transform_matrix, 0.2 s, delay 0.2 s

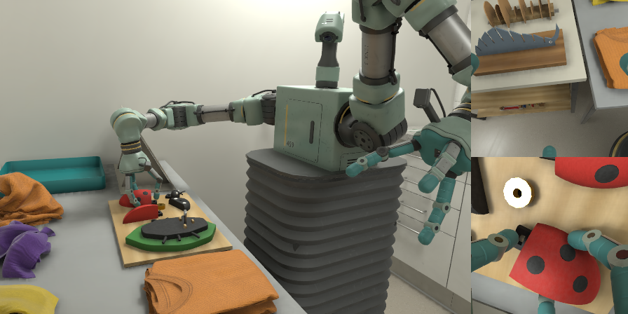R 490 -276 34, -15 8 -99, 94 -31 -17, 55, tips 0 -43 146, 29 12 149, -29 12 149. L 309 498 269, 79 -2 -62, 18 -95 26, 142, tips 0 82 147, 71 -41 147, -71 -41 147. Base. Camera 761 832 444, -46 -85 -24, -88 47 3
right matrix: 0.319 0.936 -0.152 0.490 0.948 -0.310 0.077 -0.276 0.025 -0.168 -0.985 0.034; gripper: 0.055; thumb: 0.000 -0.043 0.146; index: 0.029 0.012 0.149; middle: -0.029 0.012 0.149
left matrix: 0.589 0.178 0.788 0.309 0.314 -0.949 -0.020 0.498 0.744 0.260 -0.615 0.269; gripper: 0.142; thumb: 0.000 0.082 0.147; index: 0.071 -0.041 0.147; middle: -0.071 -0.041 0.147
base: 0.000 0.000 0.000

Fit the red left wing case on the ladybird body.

right matrix: 0.314 0.937 -0.154 0.490 0.949 -0.306 0.076 -0.261 0.024 -0.170 -0.985 0.068; gripper: 0.040; index: 0.014 0.010 0.145; middle: -0.014 0.011 0.146
left matrix: 0.590 0.178 0.788 0.309 0.314 -0.949 -0.020 0.498 0.744 0.259 -0.616 0.269
